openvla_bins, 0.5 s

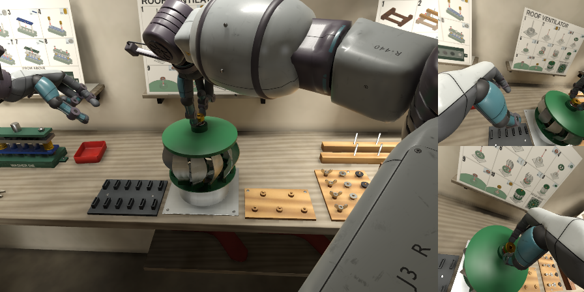R -52 -81 725, 2 83 55, 40 -51 76, 17, tips 22 32 153, 23 83 156, 9 56 87. L -334 -95 721, 73 55 41, 4 57 -82, 40, tips 21 -17 154, 21 -99 155, 9 -54 93. Base. Camera 574, -3 -84 -55

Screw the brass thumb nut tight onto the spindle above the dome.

128 128 128 128 128 128 3 114 138 127 141 118 127 128 128 128 128 128 128 128 128 128 86 128 128 128 128 128 128 128 128 128 128 128 128
